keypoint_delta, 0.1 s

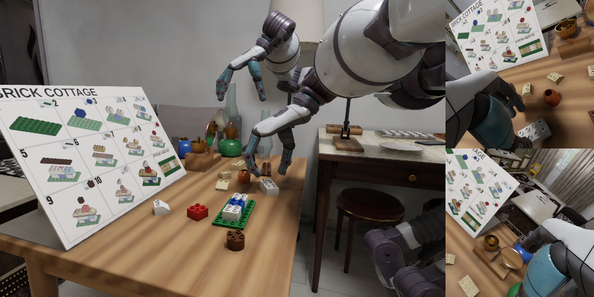R 65 25 905, 0 100 0, -100 0 8, 119, tips 21 -14 152, 30 130 154, 6 130 155. L 123 199 639, -1 100 1, 99 1 15, 47, tips 21 -24 154, 34 -92 154, 9 -92 154. Camera 1024, 0 23 97, 100 -1 0

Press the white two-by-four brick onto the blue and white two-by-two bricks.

R500500500 L502511504495500500505500502t500497500i499501500m500501500
